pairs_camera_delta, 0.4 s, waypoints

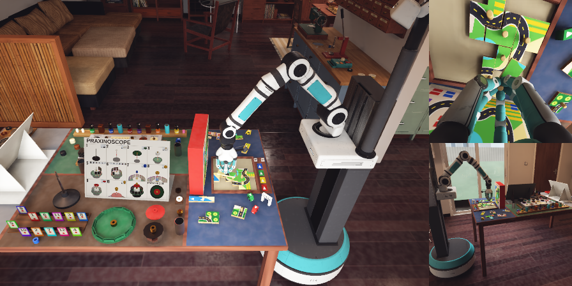R 59 140 1500, -2 81 59, -64 44 -63, 6, tips 0 -11 146, 10 -3 147, 6 9 147, -7 9 146, -11 -3 147. Base. Camera 1880, 2 -80 -60

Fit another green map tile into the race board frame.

position x=-22 y=-25 z=+73 rotation rx=+0.9 ry=-13.8 rz=-9.9 grip=-6 thumb thumb_x=+0 thumb_y=+13 thumb_z=-7 index index_x=-20 index_y=+6 index_z=-13 middle middle_x=-12 middle_y=-16 middle_z=-13 ring ring_x=+10 ring_y=-14 ring_z=-11 little little_x=+20 little_y=+5 little_z=-13 | base forward=+0 left=+0 turn_left=+0.0
